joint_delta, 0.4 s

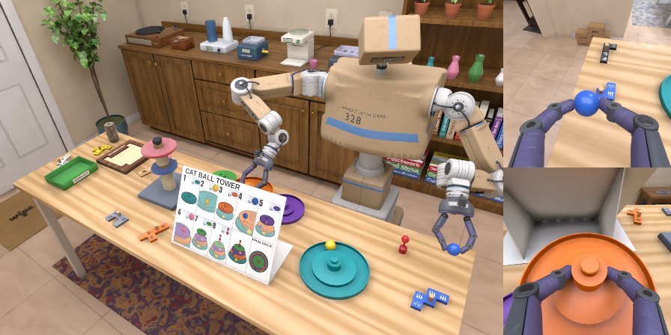R joints 95 57 -118 131 -49 -67 -116, 451 -340 876, 80 -13 -58, -16 -99 1, 39, tips 0 -25 145, 0 30 146. L joints 22 41 -35 131 70 -94 79, 454 378 914, 75 18 -64, 24 -97 0, 29, tips 0 22 145, 0 -23 146. Torso joints 438. Base. Camera 1337 320 1754, -66 -48 -58, -54 84 -8

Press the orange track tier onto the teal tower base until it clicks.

R524244479506239495853485t500529488i500456479 L499500500501497501503485t500472486i500541479 B500500500
